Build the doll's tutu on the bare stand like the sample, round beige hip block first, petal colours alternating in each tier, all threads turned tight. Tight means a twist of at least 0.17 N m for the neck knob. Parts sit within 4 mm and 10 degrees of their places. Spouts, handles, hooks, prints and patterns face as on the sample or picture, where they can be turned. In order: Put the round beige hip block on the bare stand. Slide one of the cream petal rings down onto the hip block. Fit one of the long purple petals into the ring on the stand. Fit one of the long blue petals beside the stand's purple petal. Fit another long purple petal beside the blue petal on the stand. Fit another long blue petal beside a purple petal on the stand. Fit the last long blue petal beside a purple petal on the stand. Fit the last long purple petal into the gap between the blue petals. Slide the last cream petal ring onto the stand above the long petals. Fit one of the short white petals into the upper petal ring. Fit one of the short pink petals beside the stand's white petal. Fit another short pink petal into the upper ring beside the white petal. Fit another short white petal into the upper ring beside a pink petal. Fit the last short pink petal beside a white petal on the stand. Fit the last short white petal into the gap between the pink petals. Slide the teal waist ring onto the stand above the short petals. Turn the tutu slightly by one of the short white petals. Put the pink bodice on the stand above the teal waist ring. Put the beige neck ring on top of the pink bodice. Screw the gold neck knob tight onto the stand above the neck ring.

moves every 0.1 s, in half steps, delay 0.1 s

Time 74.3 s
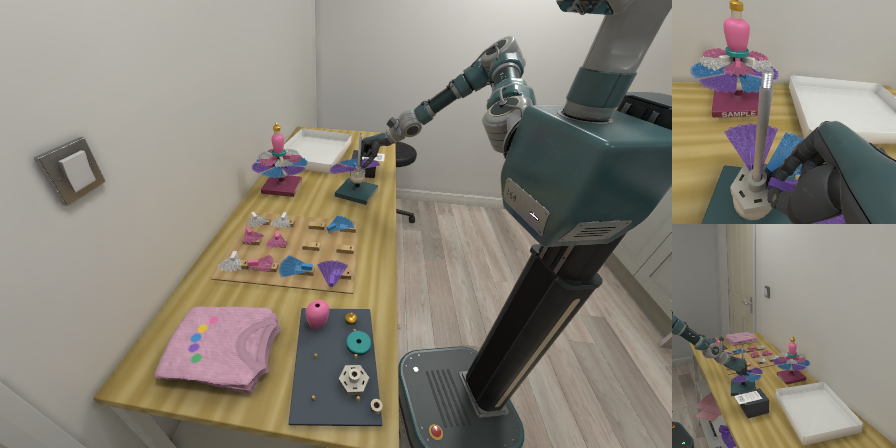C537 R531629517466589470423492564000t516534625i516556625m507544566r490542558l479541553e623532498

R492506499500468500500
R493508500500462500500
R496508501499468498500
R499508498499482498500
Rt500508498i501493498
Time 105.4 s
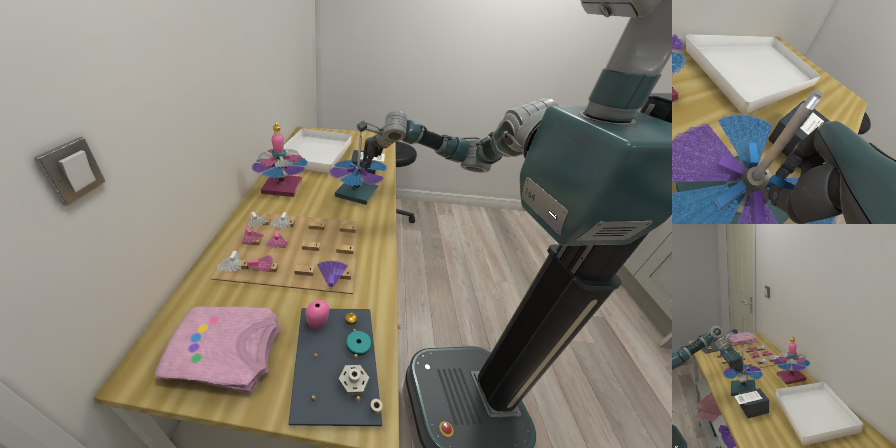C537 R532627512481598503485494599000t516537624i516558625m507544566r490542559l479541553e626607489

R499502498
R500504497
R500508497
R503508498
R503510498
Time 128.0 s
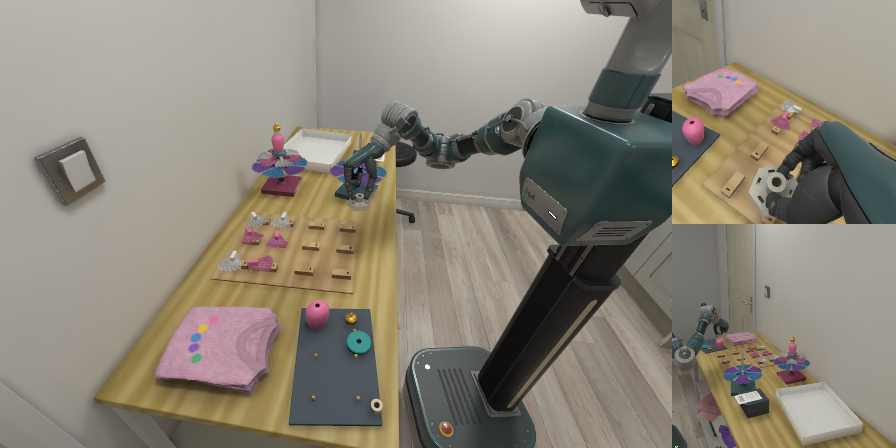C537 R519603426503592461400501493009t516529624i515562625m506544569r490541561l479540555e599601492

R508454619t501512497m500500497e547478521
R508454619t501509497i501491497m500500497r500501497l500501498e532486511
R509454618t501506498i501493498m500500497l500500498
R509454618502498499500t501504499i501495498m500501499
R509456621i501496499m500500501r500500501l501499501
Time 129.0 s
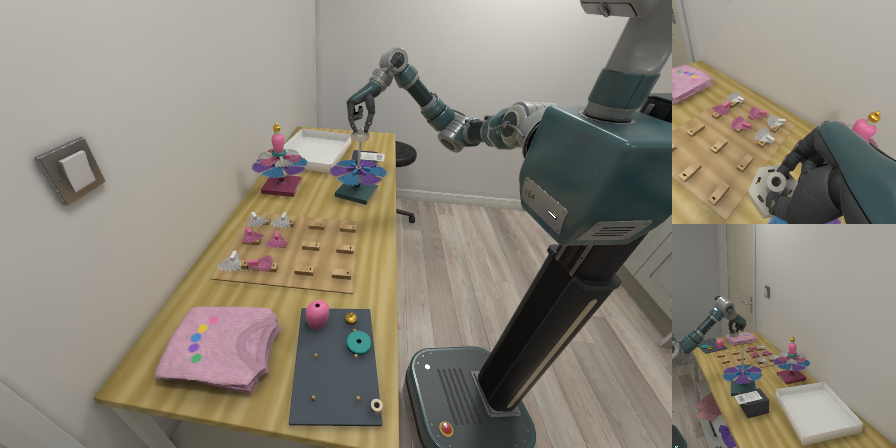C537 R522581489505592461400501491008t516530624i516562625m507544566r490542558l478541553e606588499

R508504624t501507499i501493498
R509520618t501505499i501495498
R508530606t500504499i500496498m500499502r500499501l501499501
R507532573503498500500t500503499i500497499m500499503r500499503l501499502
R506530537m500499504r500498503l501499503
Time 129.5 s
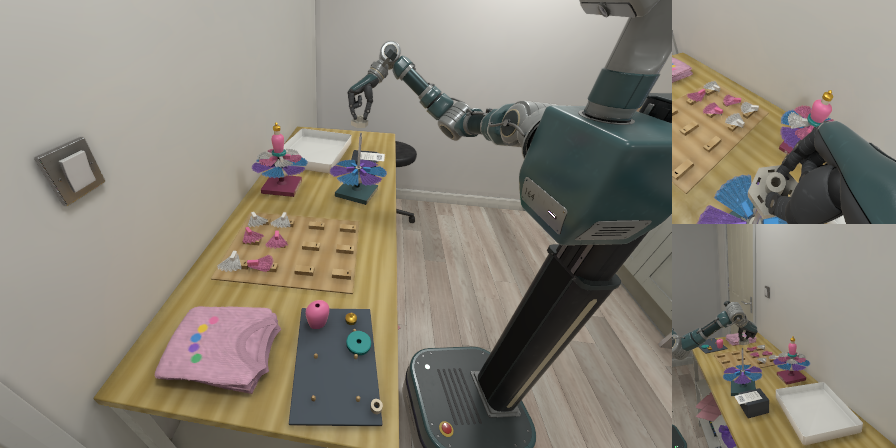C537 R524585519505592460400501491009t516529624i515562625m507544565r490542558l479541553e605579502

R504518509t501507498i501493498
R503506500m499500500r500500499l500501500
Rt501504499i501495499m500500499r500501499l500500499
Rt501505499
Ri501495499
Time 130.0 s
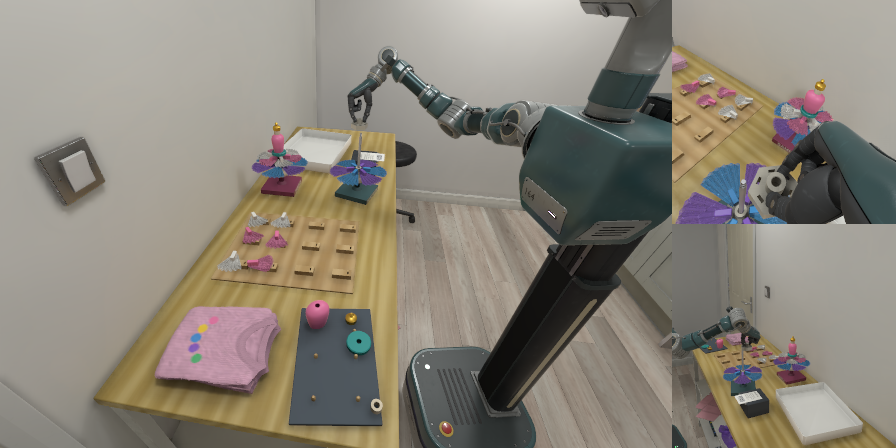C537 R524588522505592461401501490008t516529624i516562625m506544567r490542559l479541554e605580502

Rt500505499
R504498495
Rt500504500i500495499r500500501
Rm500500501l500500501
Rt500504499
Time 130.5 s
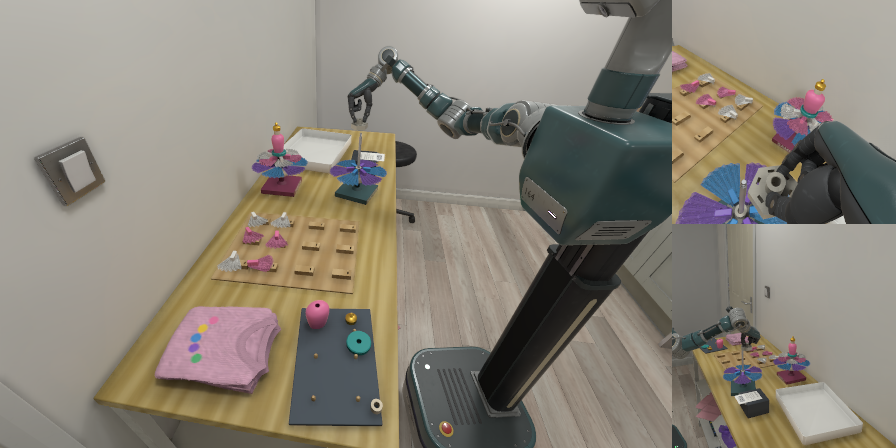C537 R524588522505592462400501490008t516529625i515562626m507544567r490542560l479540554e605580502

hold
hold
R506498477497502500500t500503499i500497499r500499501
R509498460494502499500m499500502l501500501
R508502453493502500500t500502500i500498499r500499502
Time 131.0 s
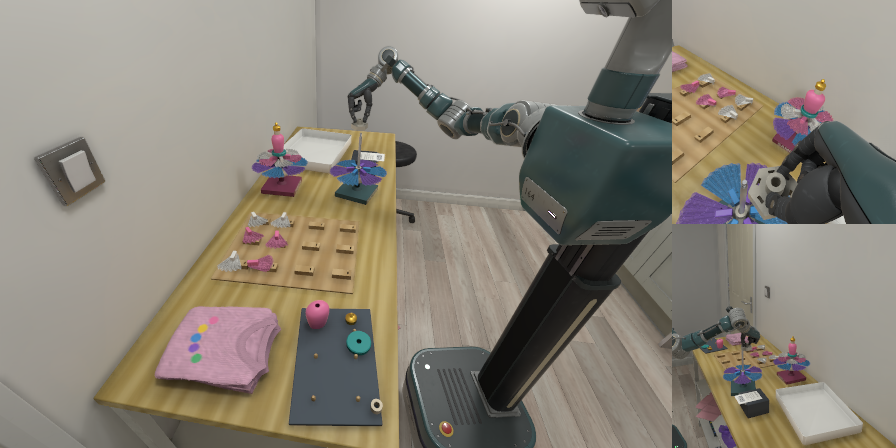C537 R524588521505592461400501491008t516529624i515562626m507544568r490542560l478540555e605581501

R506504457m500500502l501499502e510528490
R505504472496500501500t501504499i501496499e508516494
R504500488t501505499l500500501e504502499
Ri501495499m500500499r500500499l500501499
R503498498
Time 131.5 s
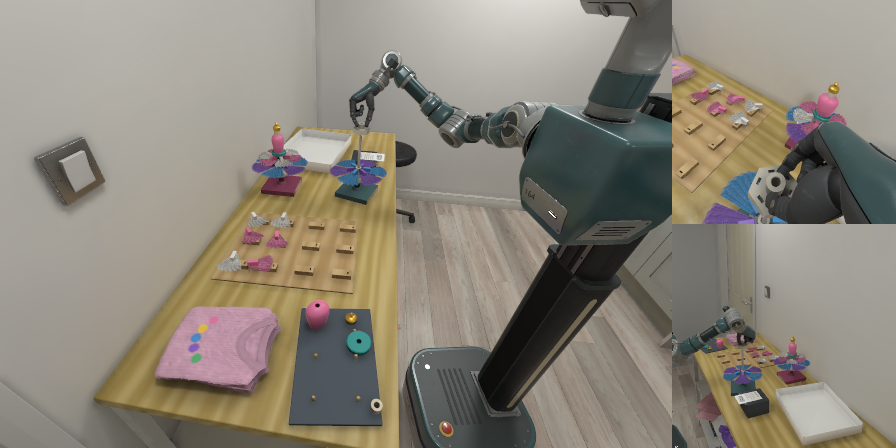C537 R525589512504590457400501491008t516529624i516562626m507543570r490541562l479539557e607587500

Rt500505499r500501498
R503502498m500500499l500500499
R502508496
R502510496t500504499
R503508498i500496499
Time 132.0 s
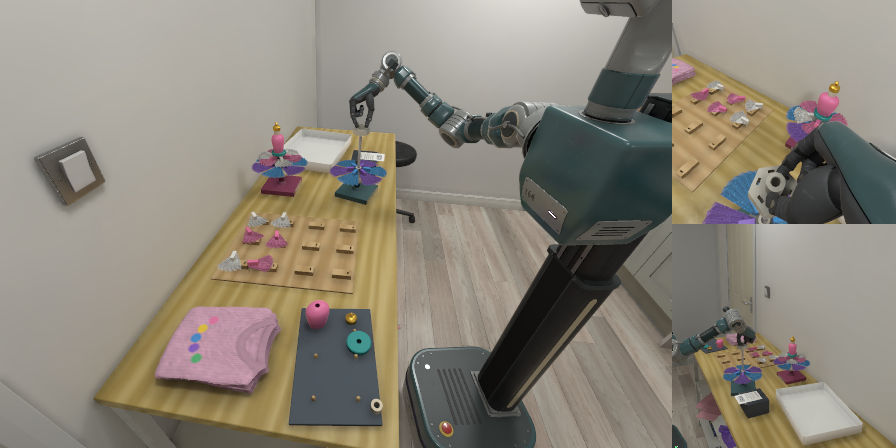C537 R525590512504590457400501491008t516529624i516562626m507544568r490542560l479540555e607588499

R503508498t501503499i500497499m500500501r500500501l500500501
R503508498
Rm500500502r500499502
Rt500505499i500495499
Rt500508498i501492498m500500499r499500499l501500499
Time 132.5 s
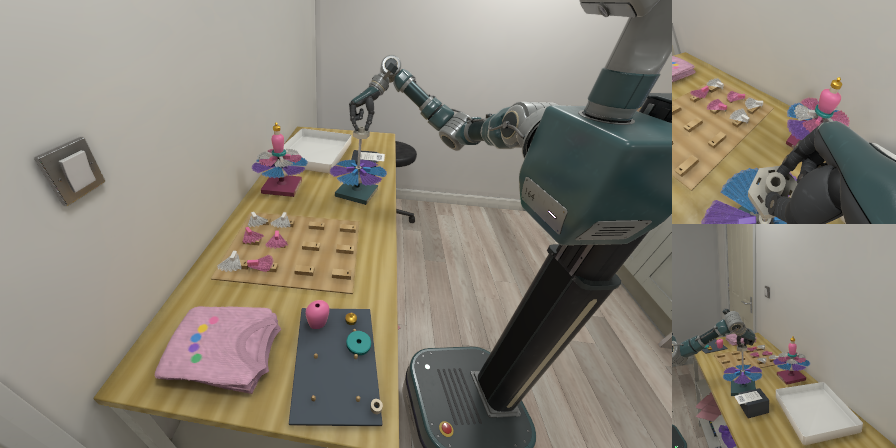C537 R525592512504590457400501491008t516529624i515562625m507543569r490541562l478540556e607589499

Rt500509498i501491497m500500497r499500497l501501498
R502500499i501492498
R502516499t501507499i501494498m500500497r500501497l500500498
R502534496m500501498
R502556496t501506499l500500499
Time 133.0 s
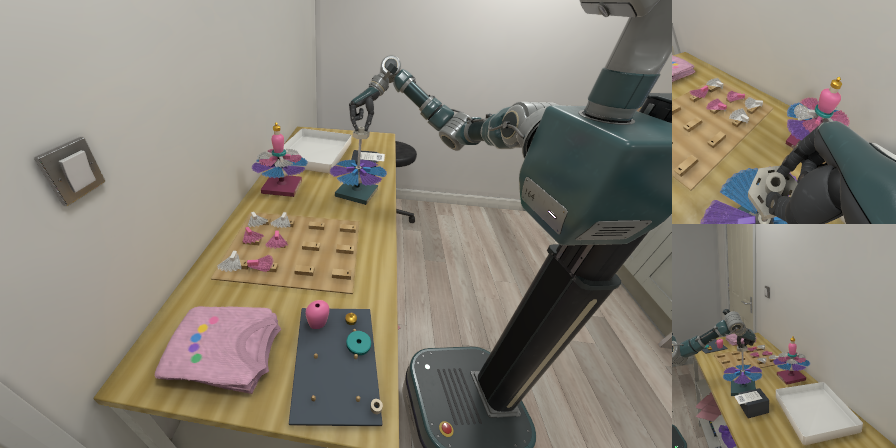C537 R525594512504590457400501491008t516530624i515561625m507544566r490541559l478541553e608591498

R503572498t501504499i501496499r500500501
R503580498t500503499m499500502l501500501
R502578499i500497499m499499503r500500502l501499502
R502576499m500499503r500500502l501499503
R502568496t500505499i500495499
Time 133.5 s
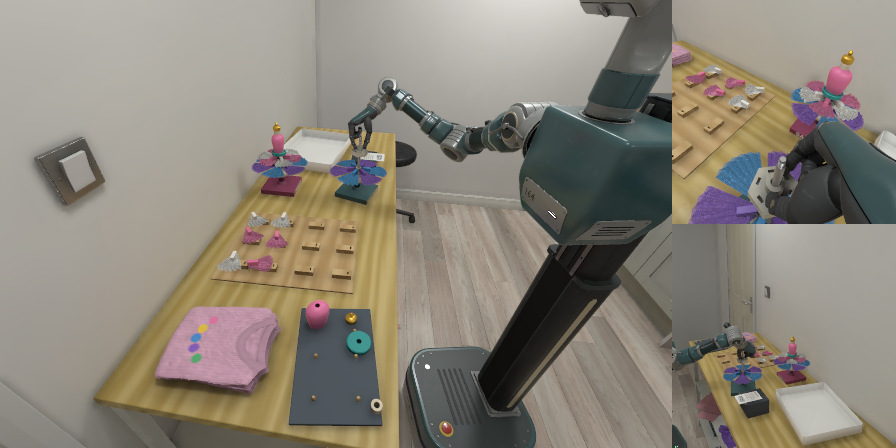C537 R525613512505590457400501491008t516529624i515562625m506544568r490541560l479540554e610600493

R502548496l500500501
R502526499t501505499
R502510499l500500499
R503502498
hold
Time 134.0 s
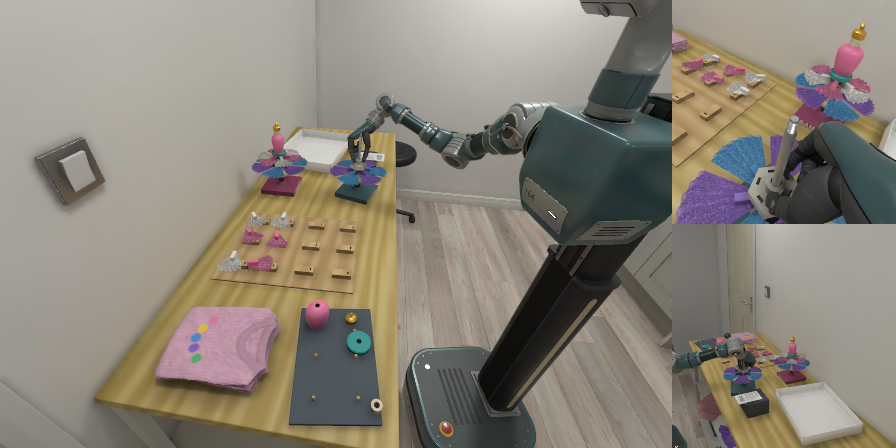C537 R525623512505590457400501491008t516529624i515562626m507543569r490541561l479540555e610603492

Rt500504499i501496499
Rt500503499i500497499
Rt500501500i500499500
Rt500499500i500501500
Rt500499500i500501500
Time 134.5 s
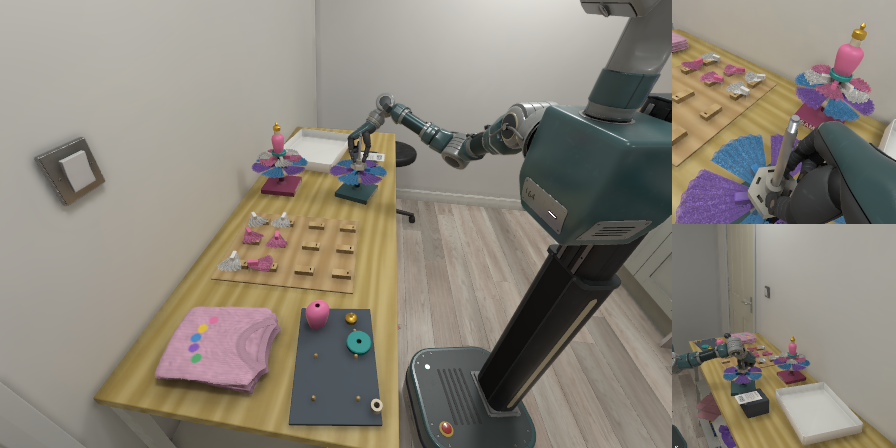C537 R525623512505590457400501491009t516528625i515563626m507543569r490541561l479540555e611603492

Rt500498500i500502500
Rt500497500i499503500
Rt500495500i500504500
Rt500495500
Rt500496500i500502500
Rt500499500
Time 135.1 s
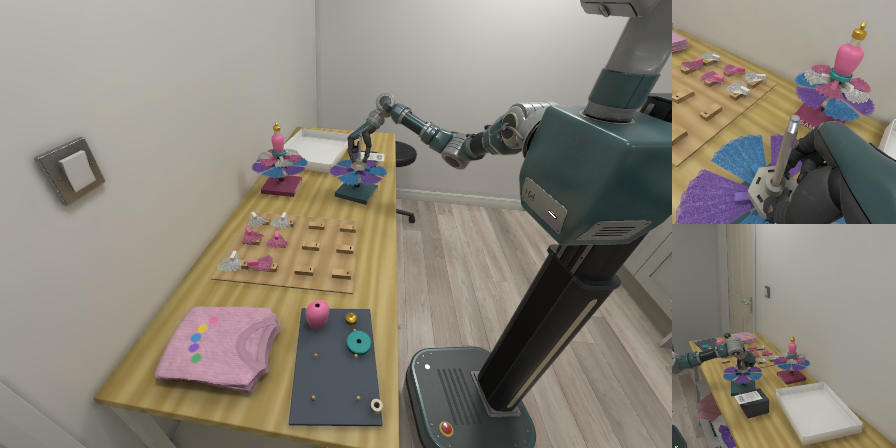C537 R525623512505590457400501491016t516523624i515567626m507543569r490541561l479540555e611603492

R502498499
R500488510t500501500
R495478521503500500500
R469474519506498501500t500502500i500502500m500500502r500500502l500500502
R439482506510496500500t499502500l500499502
R412496476519494503500i500501500l500499504
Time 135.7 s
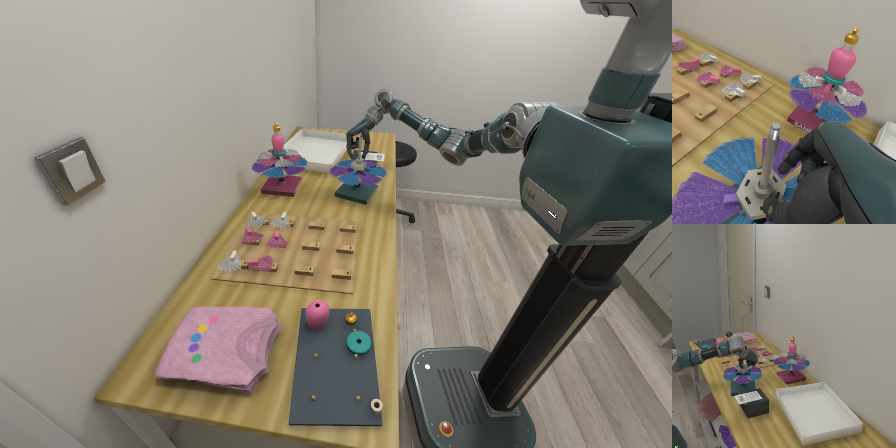C537 R521619516505591459400501490016t516524624i515568626m507543570r490541562l478540556e604597495

R399510446528492505500m499500502r500500502
R395520430531488505500m499500502r500500502
R394522428532488507500m500500502
R392524426532488507500m500500502r500499501
R394522428533488509500m500500502r500499501
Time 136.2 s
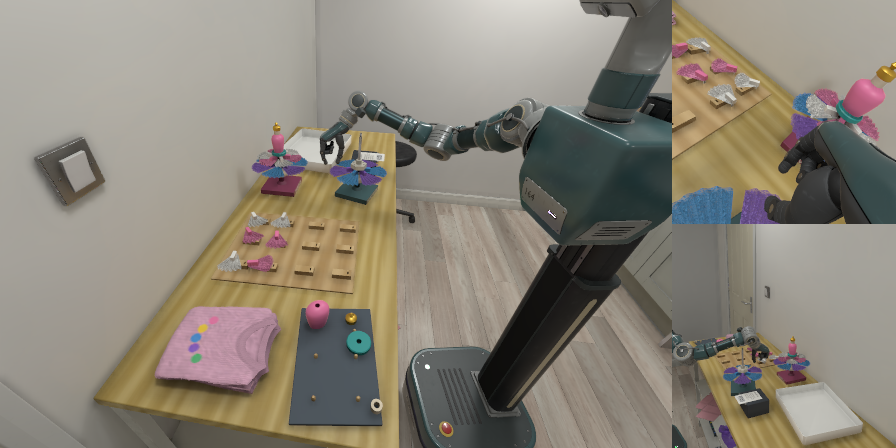C537 R495624504504598483402501481015t515525624i515569626m506543572r490541565l478539559e588597490

R400522431530490508500
R411520435526490509500r500500501
R431514450517494507500
R455508468
R481504484
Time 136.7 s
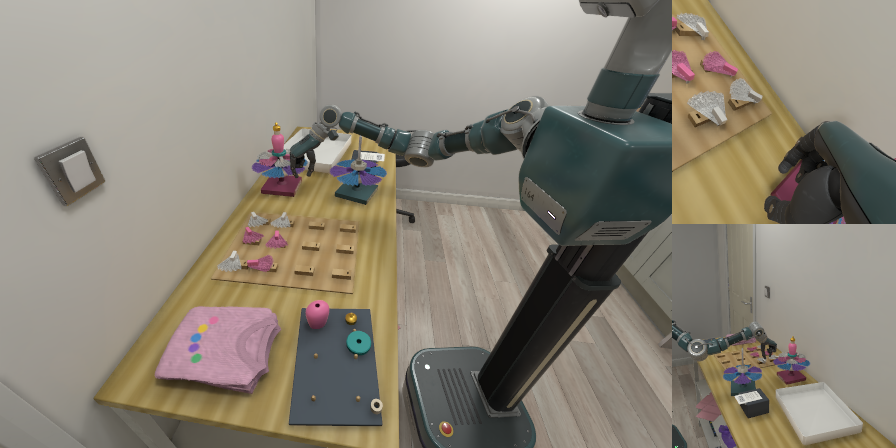C537 R473629491500600503404501473015t515525624i515569626m506543574r490540566l478539559e574599482

R497500492501500502500
hold
hold
B501501501
B507505504
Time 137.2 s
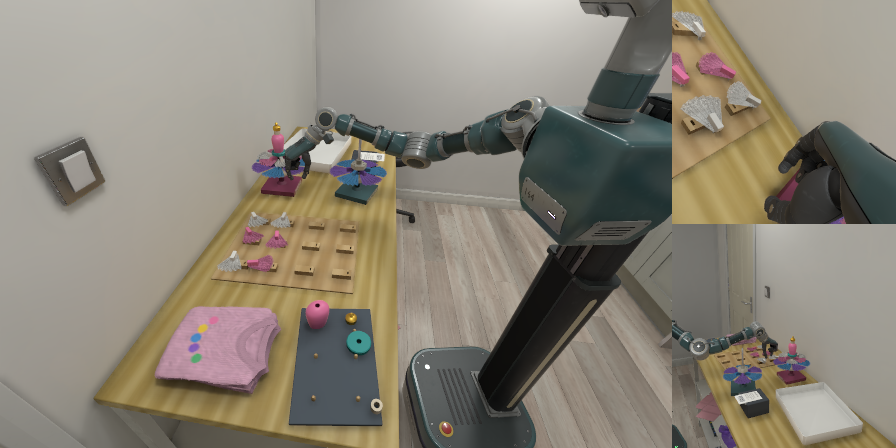C537 R471629489499600505404500473015t515525624i515569626m506543574r490541566l478539559e572599480

R500498497 B519514511
B529522517
B533525520
B528521517
B516512509
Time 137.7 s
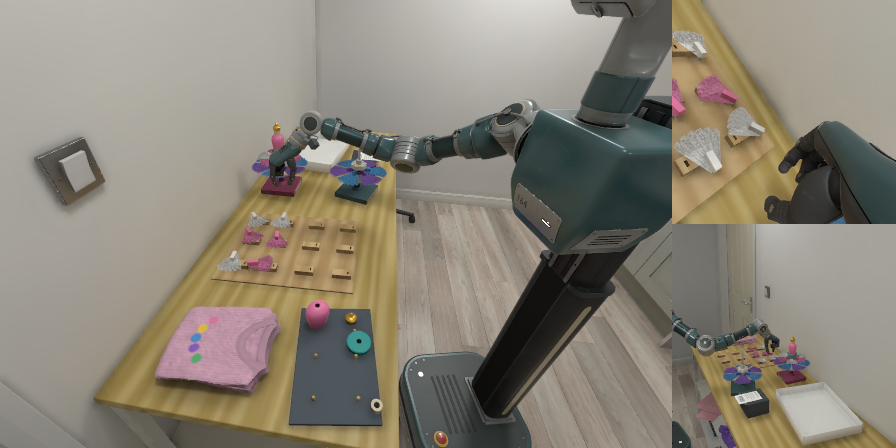C537 R454629471499600505405500469015t515525624i515569626m506543574r490541566l478539559e554599466

hold
hold
hold
hold
hold
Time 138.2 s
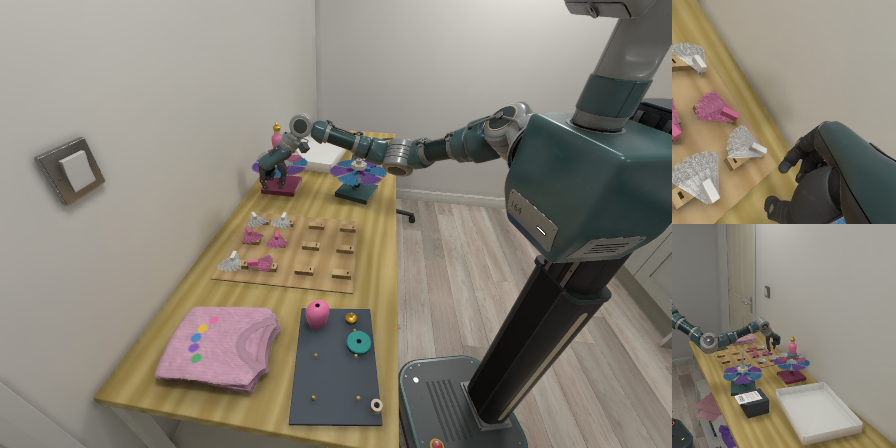C537 R453629470498600504405500468015t515525624i515569626m506543574r490541566l478539559e554599466

hold
hold
hold
R504498499
hold
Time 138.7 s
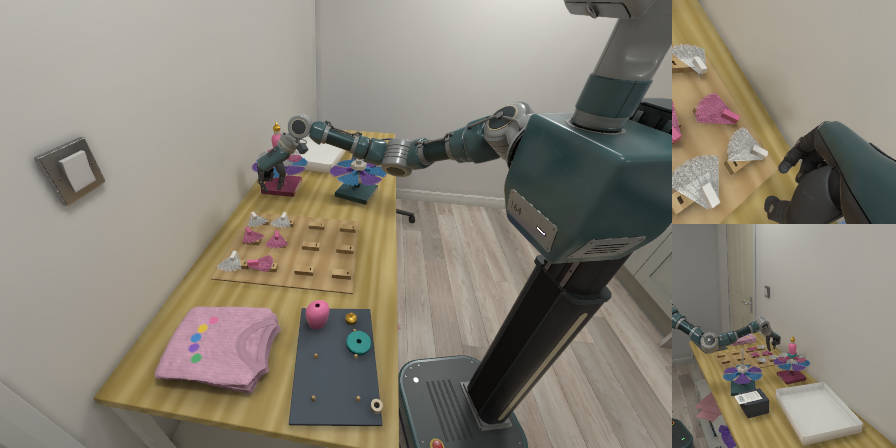C537 R451629468499600504405500468015t515525624i515569626m506543574r490541566l478539559e553599465

R499500496503500500500t500504500i500495500
R491506491507498503500t500507498i500492498
R480516482515494507500t500501500i500498500
R466530472530488511500t500503499i500496499
R453542464543482516500t501514496i502485495m500500498r500500498l501501499
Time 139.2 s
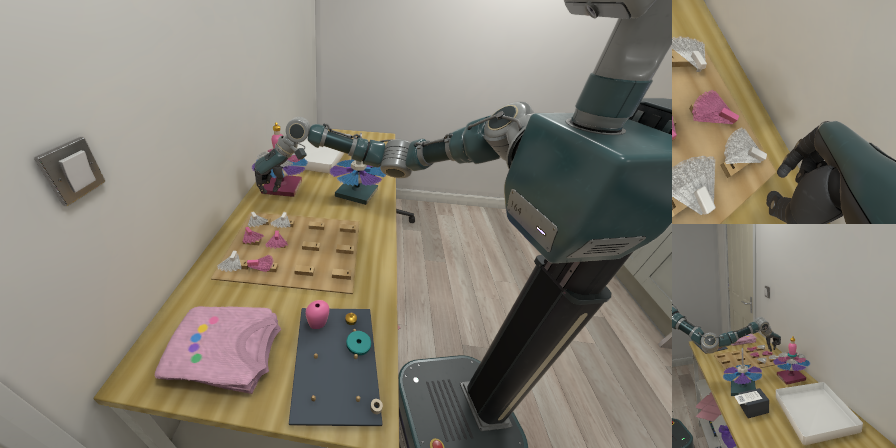C537 R448632467495599512406500465009t515529624i515564625m506543574r490541566l478539559e552599464

R449546462548480520500t500500501i499500500m500501500r500499500l501500500
R453542464544482521500t500505499i501495499m500500499r500500499
R466532472531486517500t499492502i498510503m500500501r500500501l500500501
R479520483518492512500
R491508491m500500501
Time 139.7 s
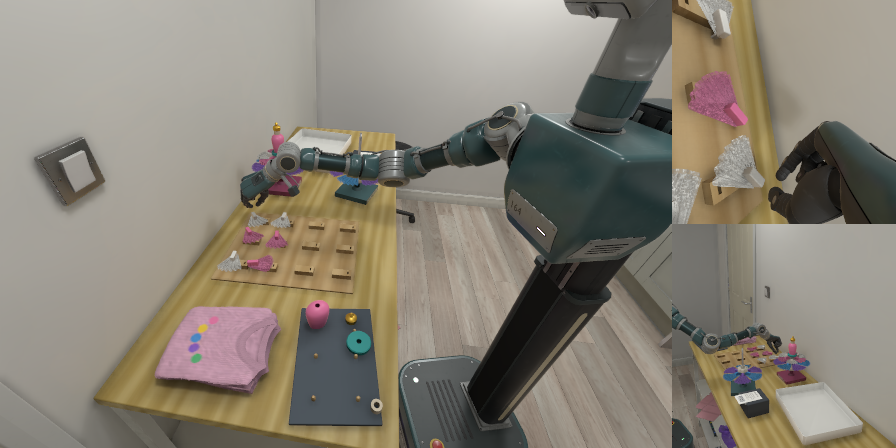C537 R435642460476587543413500451006t515532624i515562625m506543574r490540566l479539559e549605456

Rt500498501
Ri500501500
hold
R502502499
R500518500
R499530498502498499500
R500530500
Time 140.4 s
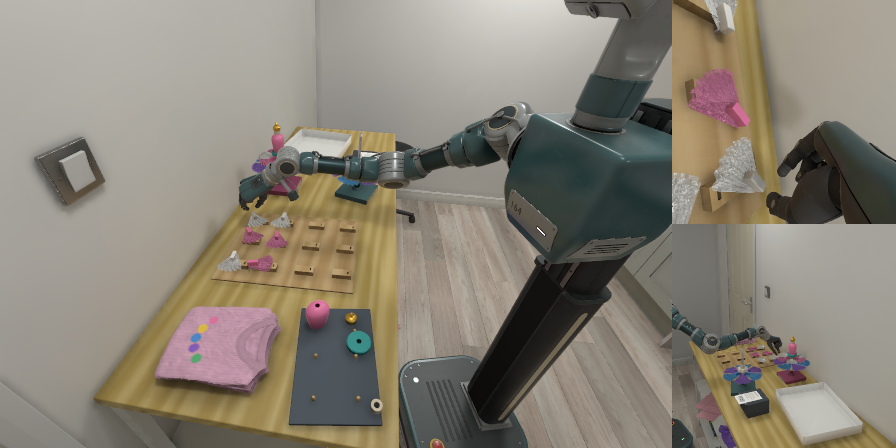C537 R435645460476587543413500451009t515529625i515564625m506544574r490540566l479539560e548605455

R502522499500500500500
R502518499
R503514498
hold
R503500498
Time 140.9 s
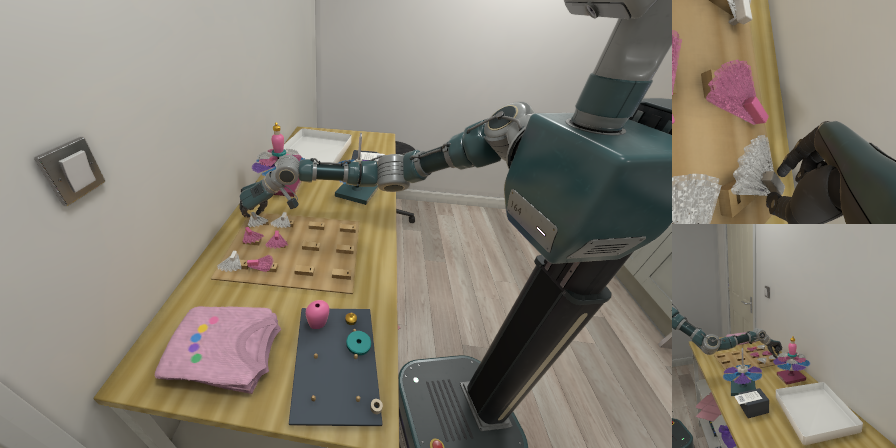C537 R434651460476587543413501451009t515530625i515564625m506544574r490540566l479539560e548606454

hold
hold
Rt500505500i500497500
Rt500506500i500496500
Ri500496500
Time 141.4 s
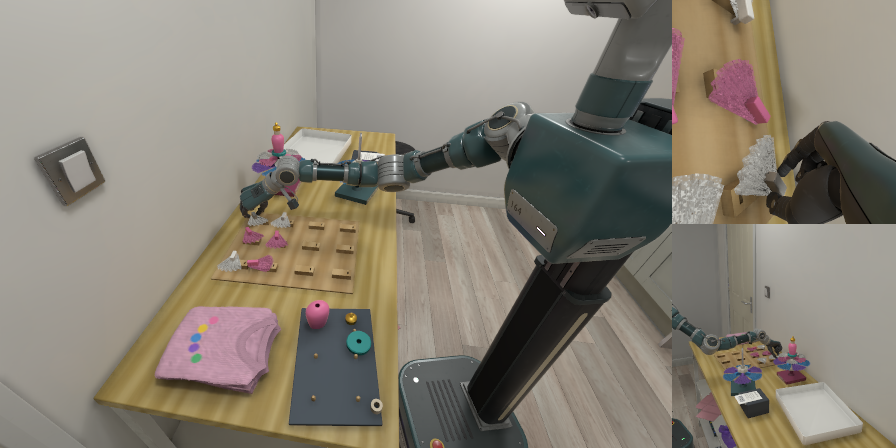C537 R434651460476587543413501451007t515531625i515563625m506544574r490540566l479539560e548606453

Rt500502500i500499500
Rt501507498i501494498m500500499r500500499l500500499
Rt501508498i501493498m500500497r500500497l500500497
R502494499
R503478498m500500497r500500497
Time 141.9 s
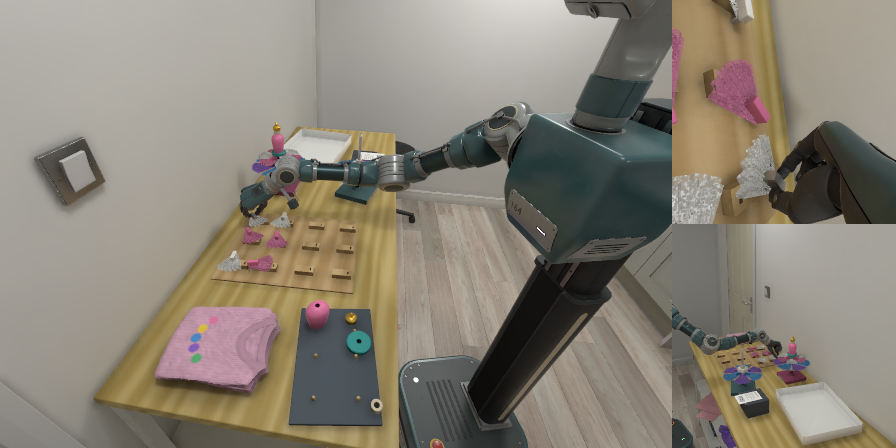C537 R434651460476587543413501451001t514536624i516559625m506544573r490540564l478539558e548606454

R513456501t501505499m500500497r500500497l501501498
R541434513500496500500m500500497l501501498
R574428526500490500500m500500497r500501497l501501498
R603436535501484502500t501506498i501495498m500500497l500501498
R618450540501478502500t501507498i501493498m500500497r500501498
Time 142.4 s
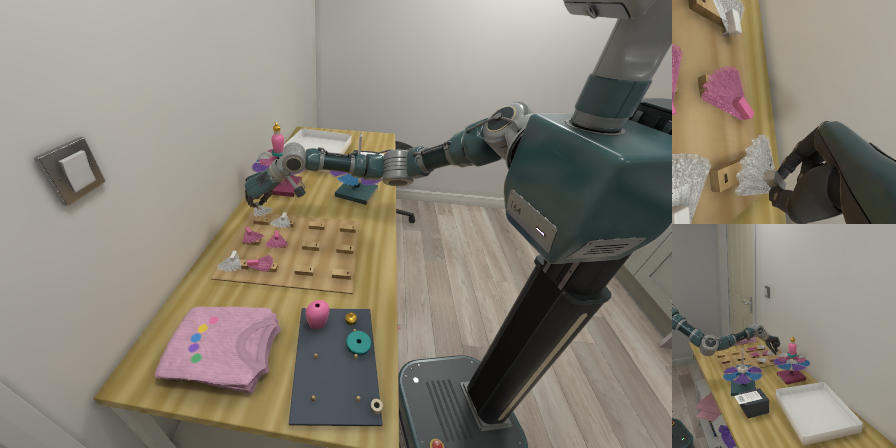C537 R444638463474587542415500447000t515536624i516559625m506544568r490541560l479540555e560604467

R625456542501474502500t501508497i501492498m500500497r500501498l500500498
R621458540501476502500t501509497i501491497m500500497r499501498l500500498
R605462532500478500500t501510496i502490496r499501498e603408574
R588468524500482500500t501511496i502489496m500501498r499501498e585438545
R580470524500482500500l500501499e579490515
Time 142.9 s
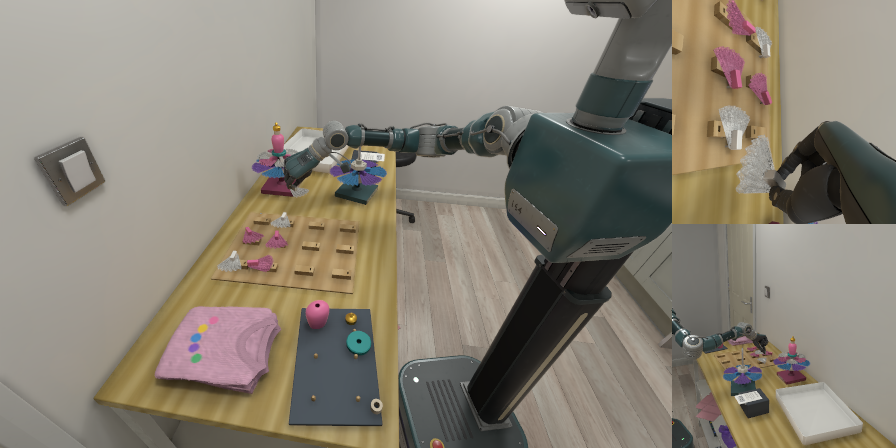C537 R472627473464586537428500431000t515537624i516558625m507544564r490542557l478541552e588587487

R591470529500482500500e587530495
R601464537501480502500m500500499
R612460541501478502500
R620458543501476502500
R626458544501476502500
